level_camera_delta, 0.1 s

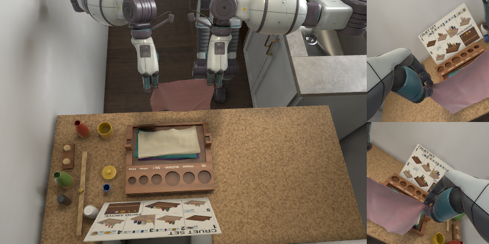R -83 897 556, 1 100 -9, 7 -9 -99, 0, tips 19 57 151, 30 72 154, 6 73 153. L 132 895 569, 1 100 -10, -4 10 99, 0, tips 21 -51 152, 30 -69 154, 6 -68 154. Base. Camera 1214, 3 91 41, 100 -3 0

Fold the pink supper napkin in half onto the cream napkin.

R476501500500500500501t504508497i499492497m500500500 L476501500500500500500t500498499i500502500m500500500 B500500500
